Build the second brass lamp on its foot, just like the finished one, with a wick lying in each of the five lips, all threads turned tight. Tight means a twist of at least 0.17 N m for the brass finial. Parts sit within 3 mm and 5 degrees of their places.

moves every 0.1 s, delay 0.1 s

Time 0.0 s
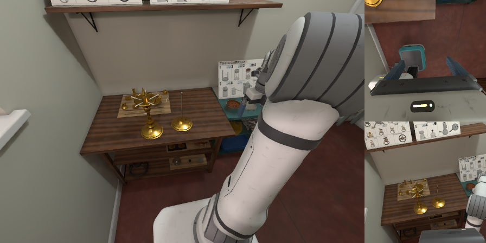C545 R581606368500600501598500518110e542516289

hold
R500497500
R500491500e500491500
R500483500e500482500
R500477500e500477500
R500473500e499478499
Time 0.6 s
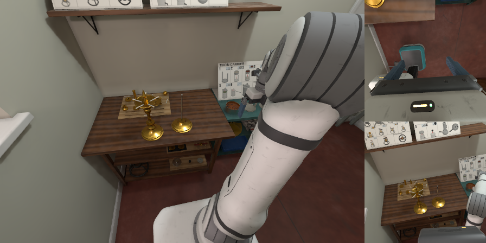C545 R581606368500600501598500518110e542518288

R500474500e499479498
R500478500e500480499
R500481500e500480500
R500481500e500479500
R500481500e500479501
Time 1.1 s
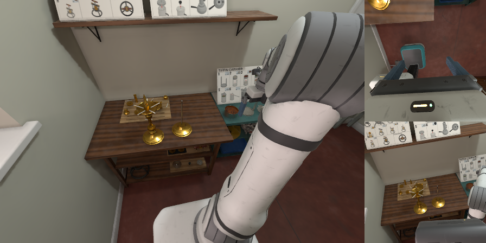C545 R581605368500600500598500518110e542517288

R500485500e501479502
R500493500
hold
hold
hold
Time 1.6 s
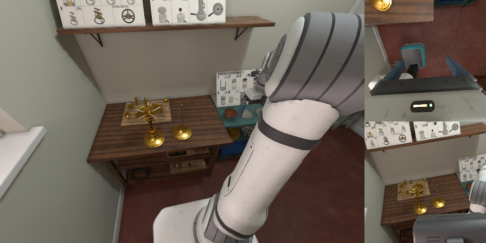C545 R581607368500600500598500518110e542516289

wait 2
B500500503
B500500509
B500500518
B500500529
B500500539
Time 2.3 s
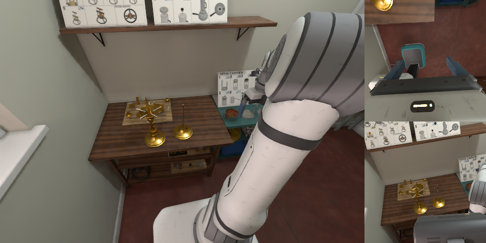C545 R581606368500600501598500518110e543516288

R499500500 B500500549
B500501559
B500501568
B500501575
R500500500 B500502584
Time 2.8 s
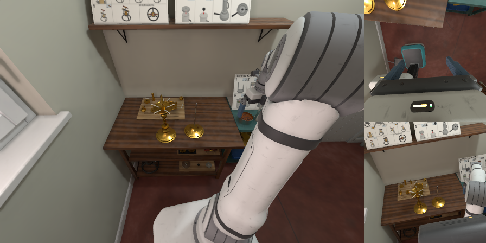C545 R581606368500600500598500518110e543516288

R499500501 B500502591
B500502600
R500499499 B500504608
R499500500500499500500 B501505613
R498500501 B500504616
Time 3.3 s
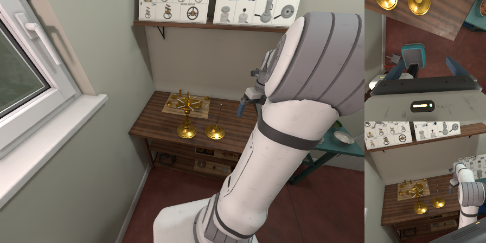C545 R581606368500600501598500519110e543516288

B500505621
B502508620
B501507623
B499506625
B502511620
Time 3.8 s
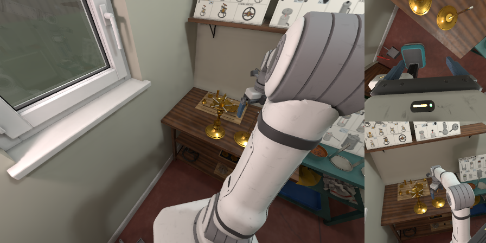C545 R581606368500600500598500519110e544516288

B505514609
B500508599
B500509601
B501515588
B499513585
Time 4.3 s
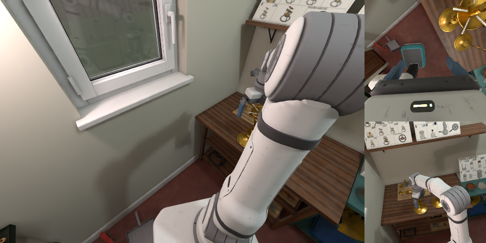C545 R580606368500600501598500519110e542517289

R503500498 B498511587
B501516579
B500517567
B498514562
B498515561
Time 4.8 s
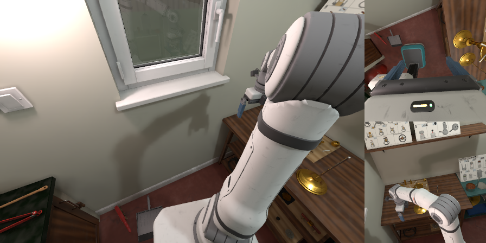C545 R581606368501600500598499519110e545516287

R500500500500501500500 B497519551
B495517549
B496518547
R503499498 B497520537
R497500502 B496520527
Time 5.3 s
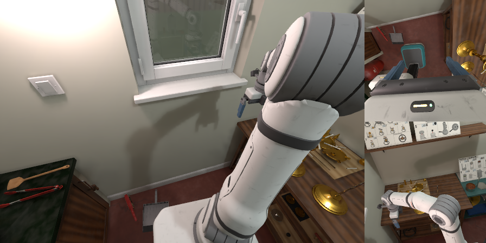C545 R580606368500600501598500519110e542517289

B497519521
B498520512
B501520500
R500500501 B506520490
B510520477
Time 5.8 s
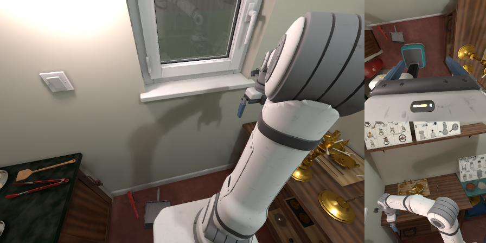C545 R581606368500600500598499519110e543516288

R501501500 B514519459
B518518442
R501500500 B522517427
B525516413
R501500500 B528514403
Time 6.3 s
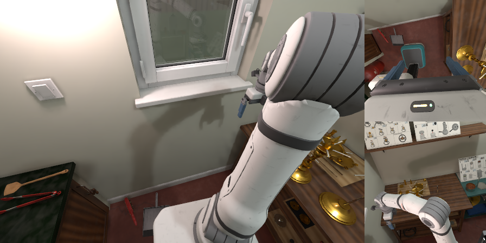C545 R581606368500600500598500519110e542516287

R501500499 B532512392
R501500500500501500500 B534510382
B536509375
R500498494 B545506358
B565501328
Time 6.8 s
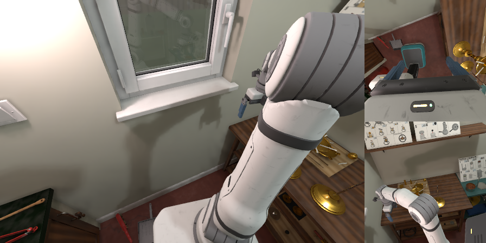C545 R581606368500600501598500518110e542516290

B571506330
B555526382
R489490483 B548529385
B545521389
B544513389
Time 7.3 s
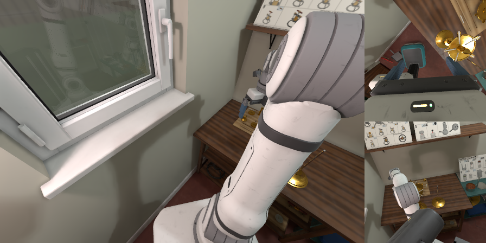C544 R582604367501600501598499517110e544516289

B545515380
B546519381
B548513376
B547508373
R505506507 B544510372
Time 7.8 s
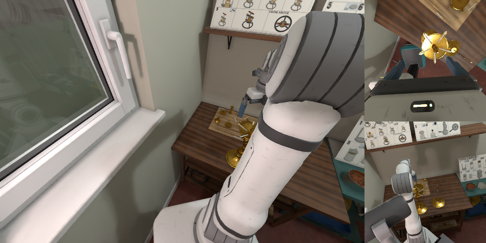C545 R582606367501600501598499518110e542516286

B543508371
B543501382
B540500381
R501501501 B536501381
R496494491 B538495395
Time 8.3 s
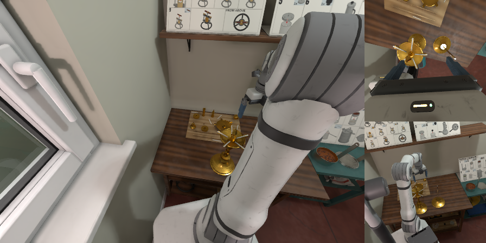C545 R581607367500600500598500518110e542517286

B538491415
B531496429
R495497495 B526496434
B523492453
R504504506 B517491464
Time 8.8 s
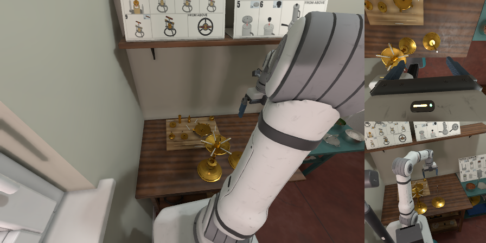C545 R582605368501600501598499518110e544516289

B512492471
R496495494501499500500 B510491482
R499499501 B506489495
hold
hold
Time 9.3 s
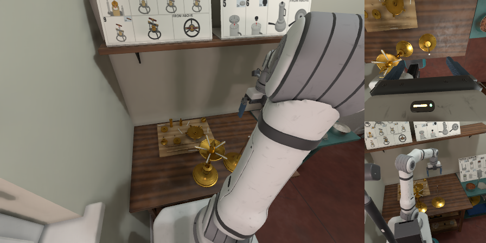C545 R581607368500600500598500519110e542516287

R499499497
hold
hold
hold
R500499499
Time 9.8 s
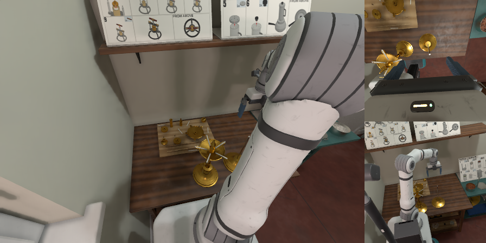C545 R581606368500600501598500519110e543516289

hold
hold
hold
R490498505502501500460 B500500500
R478498512504503501460
R461501517506505501460
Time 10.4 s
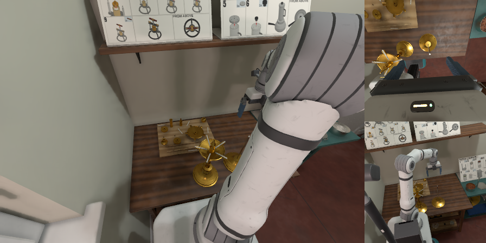C545 R580606368500600502598500518110e542516288

R449506521508505501500
R441511521509505501460
R439515519509506501467
R439519516509507501500
R440522514509506501500
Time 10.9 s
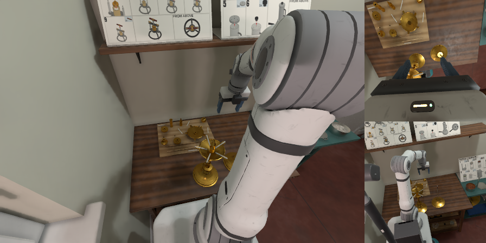C545 R553610379500599515600499508074e536515286

R441525512510506501500
R442527510510506501500
R443529508510506501500
R445530507510506501500
R451530505509506500500
